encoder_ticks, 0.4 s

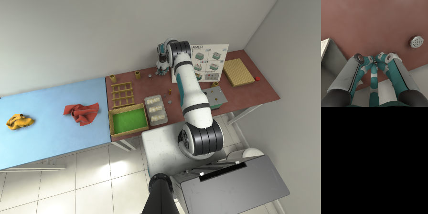R joints 4 76 57 0 47 -8, 740 -52 32, 1 0 -100, 100 6 1, 11, tips 0 -12 146, 15 -5 147, 9 13 146, -8 9 146, -11 -4 145. Torso joints 812. Base. Camera 4 170 936, 41 -12 -90, -27 -96 0
2098,2909,2693,2048,2583,1960,11,0,-12,146,15,-5,147,9,13,146,-8,9,146,-11,-4,145,812,0,0,2048

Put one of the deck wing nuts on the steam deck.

2099,2815,2757,2048,2614,1960,0,0,-10,145,9,-3,144,6,8,144,-5,7,144,-9,-3,144,812,0,0,2048
